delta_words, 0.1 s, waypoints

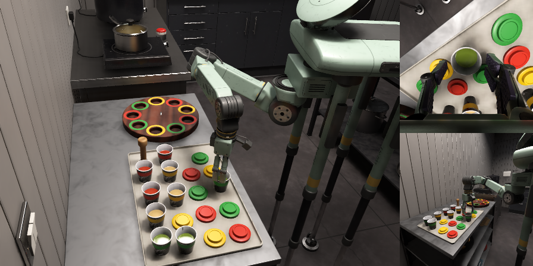R 111 767 892, 0 100 0, -30 0 -95, 70. Base. Camera 1657, 3 57 82, 100 -5 0

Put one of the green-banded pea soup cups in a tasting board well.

R down 23 ccw 1 B500500500
